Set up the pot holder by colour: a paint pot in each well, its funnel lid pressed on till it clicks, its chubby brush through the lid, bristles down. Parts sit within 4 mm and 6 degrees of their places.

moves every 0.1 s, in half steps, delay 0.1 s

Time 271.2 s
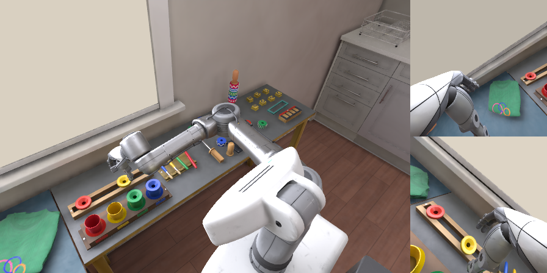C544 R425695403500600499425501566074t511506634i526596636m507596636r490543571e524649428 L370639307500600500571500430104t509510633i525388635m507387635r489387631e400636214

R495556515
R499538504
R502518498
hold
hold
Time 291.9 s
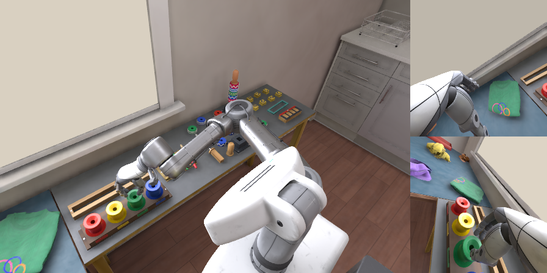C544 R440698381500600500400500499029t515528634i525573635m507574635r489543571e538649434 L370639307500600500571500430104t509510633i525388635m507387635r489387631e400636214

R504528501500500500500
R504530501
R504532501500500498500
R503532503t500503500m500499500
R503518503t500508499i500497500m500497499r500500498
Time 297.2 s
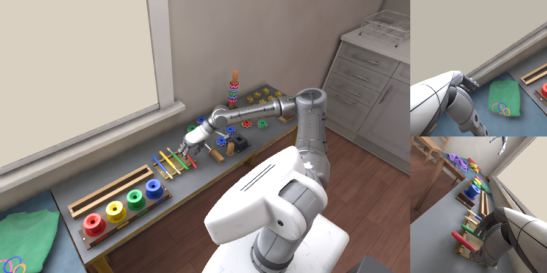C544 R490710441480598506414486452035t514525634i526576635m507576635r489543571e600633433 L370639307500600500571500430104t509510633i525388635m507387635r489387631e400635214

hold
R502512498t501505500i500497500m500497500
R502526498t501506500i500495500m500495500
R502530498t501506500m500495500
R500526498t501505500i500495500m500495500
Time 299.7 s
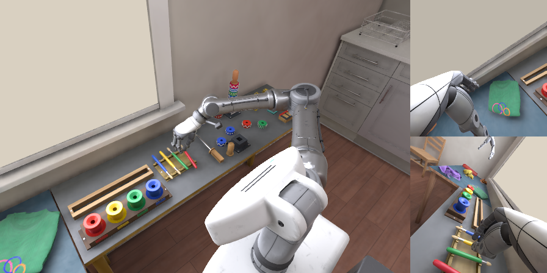C544 R479695434487599492412485456001t517542634i525560636m507559635r489543571e593629435 L370639307500600500571500430104t509510633i525388635m507387635r489387631e399636214

R414476452466504486500t500501499i500498499m500499499e400520516
R415474450466504486500t501506498i499496498m500497498r500500498e397520512
R417474449466504486500m500497499r500500497e398520506
R420474447466504486500t500506499r500500497e402520500
R424476444466504486500t500503500i500498500m500498500r500500497e407518495
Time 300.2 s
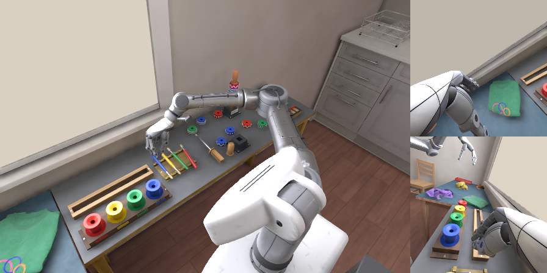C544 R456689420500592460408485464000t518545634i525556635m507555635r489543569e566634439 L370639307500600500571500430104t509510633i525388635m507387635r489387631e400636214

R427476441466506486500t500503499r500501497
R430478437466506486500t500503499
R435478434466504488500t500504499i499497499
R438478431464504486500t500504499e425524479
R440478427464504486500t500504499
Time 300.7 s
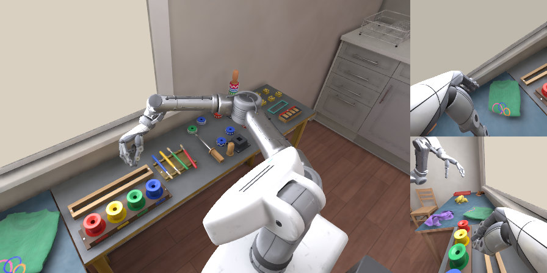C544 R436682401510573433405487472000t518545634i526556636m507554635r489544566e543640436 L370639307500600500571500430104t509510633i525388635m507387635r489387631e400635214

R443478424466506486500e434538475
R450480421466506486500e446548474
R453480418466506486500e447556470
R453478418466504488500e448554466
R455482416464504486500e449558462
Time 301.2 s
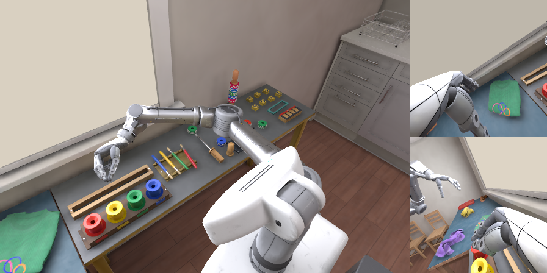C544 R421675379516546412402494479000t518545634i526556636m507554635r489544566e526649429 L370639307500600500571500430104t509510633i525388635m507387635r489387631e400635214

R455480416464506486500e451552460
R461486426470506489500e457546462
R470494442477504491500e467544464
R482508461483502494500e476542470
R492518480490502498500e488530481
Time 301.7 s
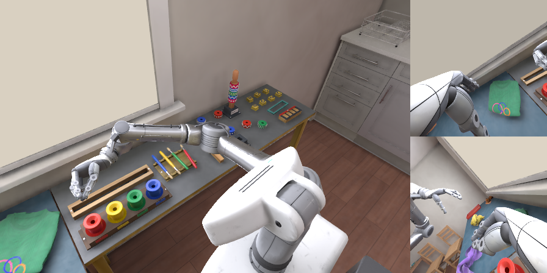C544 R409671359516518403401500483000t518545634i526556636m507554635r489544566e515662419 L370639306500600500571500430104t509510633i525388635m507387635r489387631e400635214

R499518494e494520488
R504508499
hold
hold
R502498500
hold
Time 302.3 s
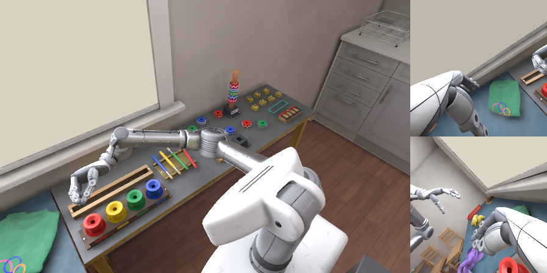C544 R409674357516515402401500484000t518545634i526556636m507554635r489544566e514667417 L370639307500600500571500430104t509510633i525388635m507387635r489387631e400636214

hold
hold
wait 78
R511498507504500501500
R521500517509498504500t499498500i500503500m500504500r500500501
R535502535517498508500t498488500i500511500m500514500r500499504
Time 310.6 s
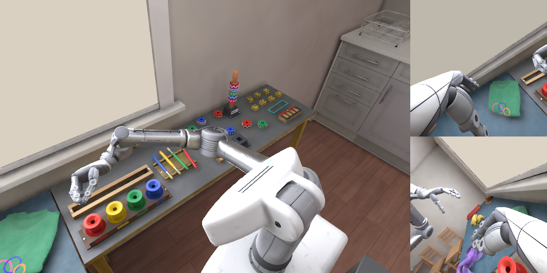C544 R410674359516518403401500484000t518545634i526556636m507555635r489544566e514667418 L370639306500600500571500430104t509510633i525388635m507387635r489387631e400636214

R551504548524498512500t497481500i501519500m500518500r500499505
R560506561530496513500t497483500i500517500m500517500e551472538
R567508566534496514500r500500502e557468539
R569506567534496514500e563472537
R569508567534494514500e562472532
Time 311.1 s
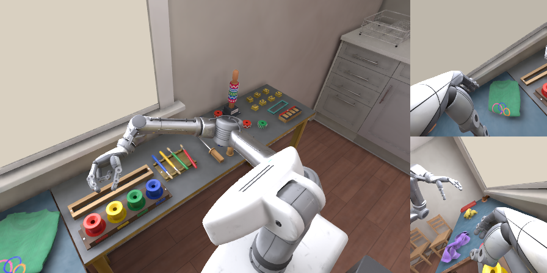C544 R424678374514544411402493481034t514526634i526576636m507576635r489543571e527661427 L370639307501600500571500430104t509510633i525388635m507387635r489387631e400635214

R569508567534494514500e563474529
R569508567535494516500e568476526
R569508567535494516500e565472523
R569508565534496514500
R571508565534496514500
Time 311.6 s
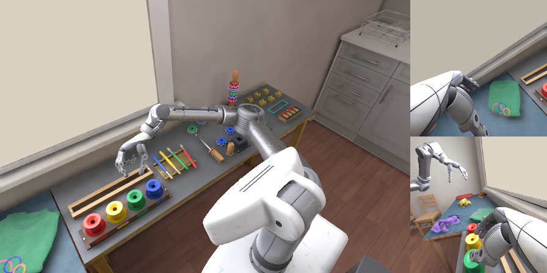C544 R443682393509572431405487473035t514525634i525576636m507576635r489543571e547653436 L370639307500600500571500430104t509510633i525388635m507387635r489387631e400636214

R571510565534494514500
R569512565534494514500
R569510565534496514500e573478504
R569510565534496514500e576478501
R569512565534496514500e577480497
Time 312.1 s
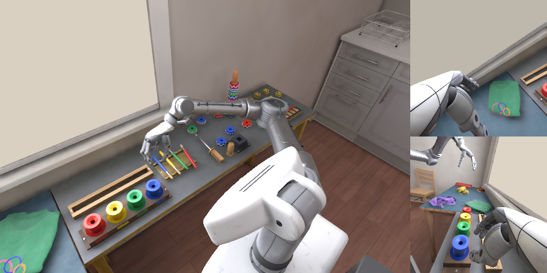C544 R461686413500591458408484465035t514525634i525576636m507576635r489543571e569647438 L370639307501600500571500430104t509510633i525388635m507387635r489387631e400636214

R570514563534496514500
R570514563534496514500
R569514565536496514500
R570520563534496514500
R561538555530496511500
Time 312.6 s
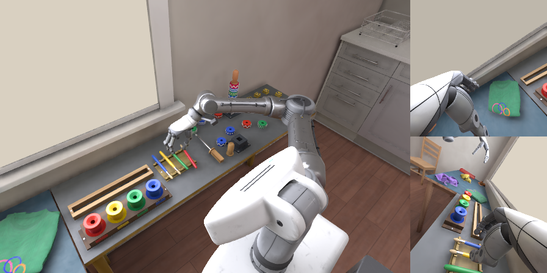C544 R480690432487599490411484457035t514525634i525576636m507576635r489543571e591642436 L370639307500600500571500430104t509510633i525388635m507387635r489387631e400636214

R551556546524496510500e542504485
R534568530517498506500e527514490
R519572517509500504500e512526494
R509556506
R504536501502500500500
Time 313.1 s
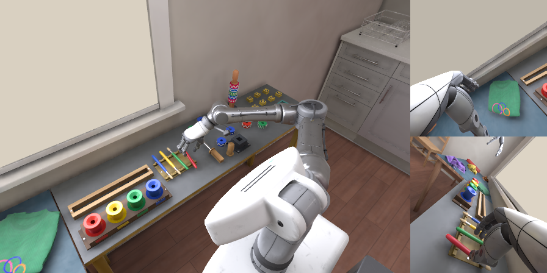C544 R489707442480598506413486452035t514525634i525576636m507576635r489543571e603644432 L370639307500600500571500430104t509510633i525388635m507387635r489387631e399636214

R501516496
R501504496
hold
hold
R500510502t501504500i500498500m500499500
R499522504t501507500i500494500m500495500
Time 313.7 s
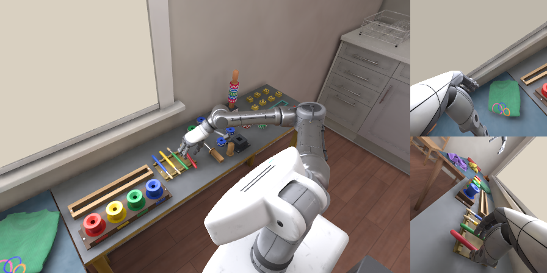C544 R490710442480598507413486452035t514525634i525576636m507576635r489543571e603647432 L370639307500600500571500430104t509510633i525388635m507387635r489387631e400636214

R500528502
R500526500t501505500i500494500m500495500
R502516498t501504500i500494500m500495500
R502504498t501504500i500494500m500495500
Rt501504500i500494500m500495500
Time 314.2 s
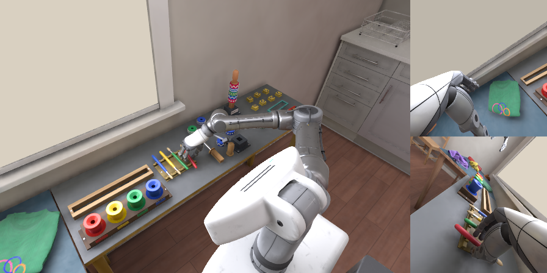C544 R489717443480598506413486452019t516533634i526568636m507570635r489543571e602650432 L370639307500600500571500430104t509510633i525388635m507387635r489387631e400636214

Rt501504500i500494500m500495500
Rt501504500i500494500m500495500
Rt500499500i500499499m500495500
Rt500503499i499496498m500499499
Rt501508497i499495498m499498498r500500498
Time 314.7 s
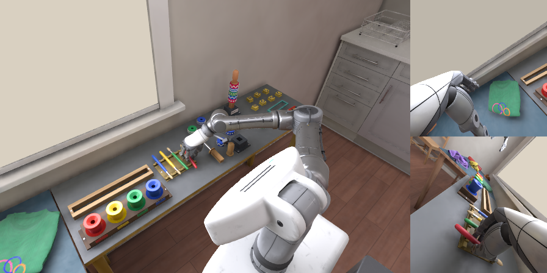C544 R489717443480598506413486452010t516536635i526562636m507563636r489543571e602650432 L370639307500600500571500430104t509510633i525388635m507387635r489387631e399636214

Rt501509498r500500497
R502492498t501507498r500500497
R502484498t500507498r500500497
R502474498t500507498i499494498m500497499r500500497
R500466498t500507498r500500497
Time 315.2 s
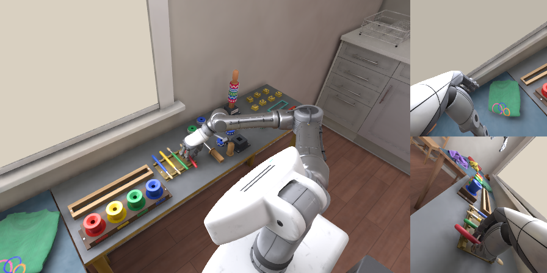C544 R489715443480598507413486452009t516537634i526562636m506563635r489543568e602650432 L370639307500600500571500430104t509510633i525388635m507387635r489387631e400636214

R500470498
R500478500t500507498i499495499r500501498
R502488500
hold
Rt500507498r500501499
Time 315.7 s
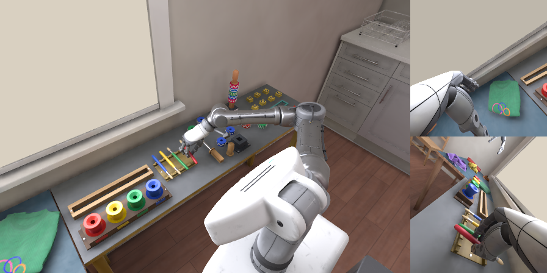C544 R489709443480598507413486452009t516537634i526562636m507563635r489544564e603647432 L370639307500600500571500430104t509510633i525388635m507387635r489387631e400636214

hold
R500496498
R500486498
R498472498
R488452491495500497500
R473438482487502493500e468480513
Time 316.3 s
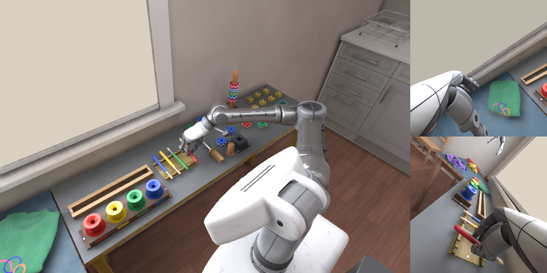C544 R489705442481598506413486452009t516537634i526561636m507563635r489545563e603646432 L370639307500600500571500430104t509510633i525388635m507387635r489387631e400636214

R447444470479504491500e442492520
R427460459472504488500t500507498m500498499
R418470453466504486500t500507498
R415476450464504486500t500507498
R415476448466504486500t500507498
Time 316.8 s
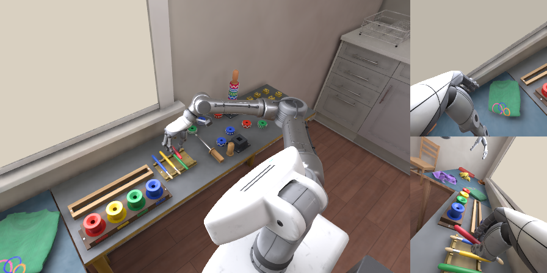C544 R471694432491598482410485459009t516537634i526561636m507563635r489545563e586645437 L370639307500600500571500430104t509510633i525388635m507387635r489387631e399636214

R417476449466506486500t500507498e398512506
R420476447466506486500t500507498e402510500
R424478444466506486500t500507498e405514495
R427478441466506488500t500507498e412516490
R430480437466506488500t500507498e413514487
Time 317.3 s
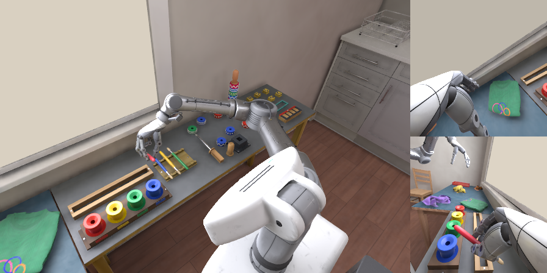C544 R449687416503587451406486468009t516537634i526561636m507563635r489545563e559649438 L370639307500600500571500430104t509510633i525388635m507387635r489387631e400636214

R434480436466506486500t500507498
R437480433466506486500t500507498
R442480428466506486500t500507498
R445480424466506488500t500507498
R448480423466506488500t500507498e440520474
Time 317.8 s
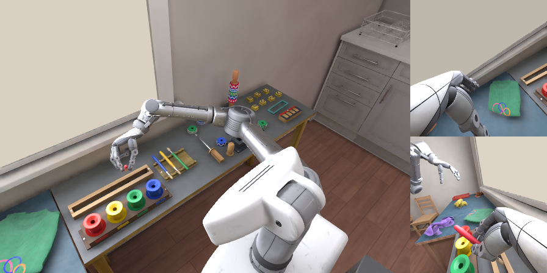C544 R431681396511565425403490477009t516537634i526561636m507563635r489545563e538654433 L370639307500600500571500430104t509510633i525388635m507387635r489387631e400635214

R450480419466506486500t500507498m500499500e445518473
R453480416466506486500t500507498e447520472
R455482416464506486500t500507498e449522470
R457482417466506486500t500506498m500498499
R459484419468506489500t500506498
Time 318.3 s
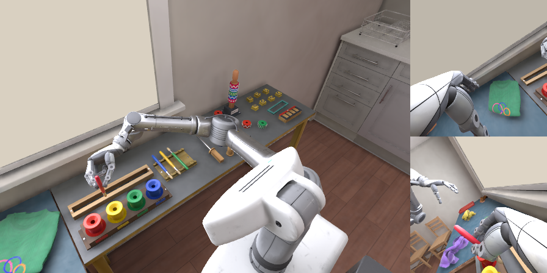C544 R417675372514536408401498484009t516537634i526561636m507564635r489545563e523659426 L370639306500600500571500430104t509510633i525388635m507387635r489387631e400635214

R466490431472504490500t500506498
R476500450477504491500t500507498
R486512470487504495500t500507498
R497522487t500507499
R503516497t500507499
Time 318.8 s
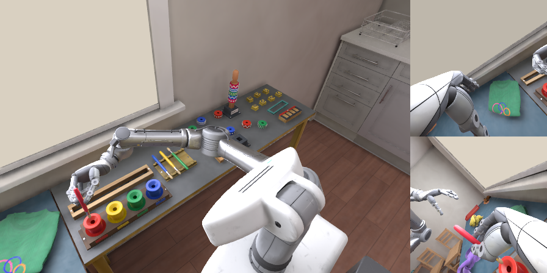C544 R409675358513515402401503487009t516537634i526561636m507563635r489545563e515666418 L370639307500600500571500430104t509510633i525388635m507387635r489387631e400635214

Rt500507498
R502498498500500500500t500507498
Rt500507498
R504498501t500507498
R504504501500500498500t500507498
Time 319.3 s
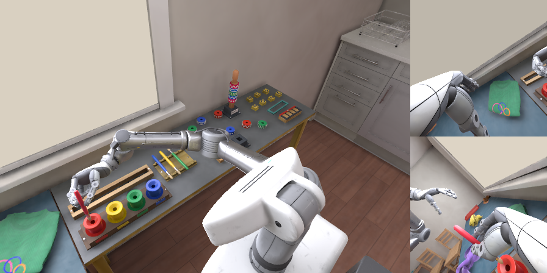C544 R408676357513515402401503487009t516537634i526561636m507563635r489545563e515668418 L370639306500600500571500430104t509510633i525388635m507387635r489387631e400635214

R504514501501500496500t500507498
R504522499t500507498e493502494
R502528500t500507498e494510490
R502530500t500507498
R504534501t500507498
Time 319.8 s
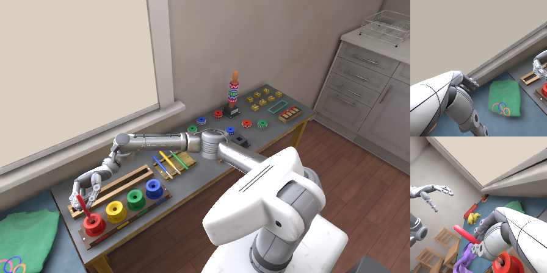C544 R409682358513515402401505487009t516537634i526561636m507563635r489545563e515669417 L370639307500600500571500430104t509510633i525388635m507387635r489387631e400635214

R504534501502500498500t500507498
R504534499t500507498
R502532498t500507498
R502532500t500507498
R504528501t500507498
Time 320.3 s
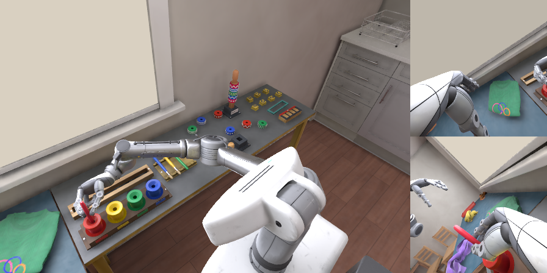C544 R409692358514516402401506487009t516537634i526561636m507563635r489545563e514674414 L370639307500600500571500430104t509510633i525388635m507387635r489387631e400635214

R504522499t500507498
R502512498t500507498
Rt500507498
Rt500506498
Rt500506498
Rt500505499i499496499m500499500
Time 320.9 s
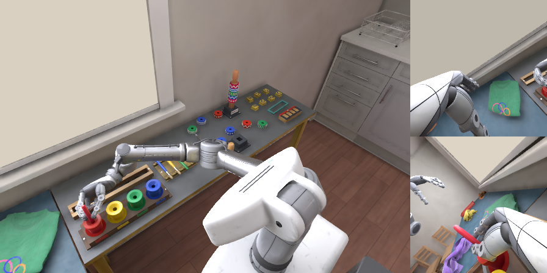C544 R409696357514516402401506487009t516537634i526561636m507563635r489545563e514677412 L370639306500600500571500430104t509510633i525388635m507387635r489387631e400635214

R504500501t500502500i500499500
Rt500500501i500501500m500501500
Rt500499500
Ri500501500m500501500
Rt500499499i500501500m500501500
Rt500497500i500503500m500503500
